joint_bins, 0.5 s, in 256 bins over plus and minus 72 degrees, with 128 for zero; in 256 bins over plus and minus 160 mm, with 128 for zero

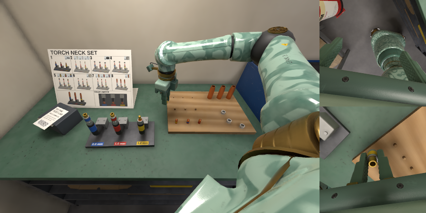R joints 116 64 -114 104 122 -95 43, 482 -361 121, 0 -1 -100, 40 -92 1, 19. L joints 144 65 -109 123 158 -121 98, 383 290 298, 0 0 -100, 0 -100 0, 110. Torso joints 274. Base. Head -40 44. Camera 156 -53 513, 55 -46 -69, -64 -77 0

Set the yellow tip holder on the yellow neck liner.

134 121 130 138 135 123 109 0 129 128 128 128 129 128 128 255 127 128 128 128 128 128
